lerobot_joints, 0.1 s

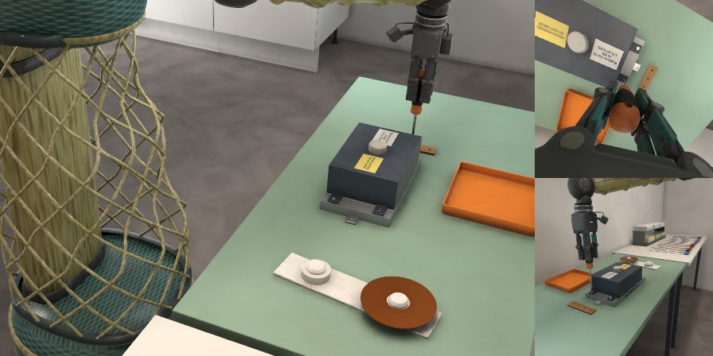R joints 88 13 79 76 -89 -78 56, 833 93 1010, 0 1 -100, -11 99 1, 30. Torso joints 821. Camera 1088 -1362 1701, -32 78 -54, 92 40 3
{"j1.pos": 87.7, "j2.pos": 13.4, "j3.pos": 78.7, "j4.pos": 75.7, "j5.pos": -89.2, "j6.pos": -77.7, "j7.pos": 56.0, "grip.pos": 27, "t1.pos": 820.9}

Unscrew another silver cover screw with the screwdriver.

{"j1.pos": 87.5, "j2.pos": 13.4, "j3.pos": 79.1, "j4.pos": 75.6, "j5.pos": -89.3, "j6.pos": -78.0, "j7.pos": 29.8, "grip.pos": 19, "t1.pos": 818.4}
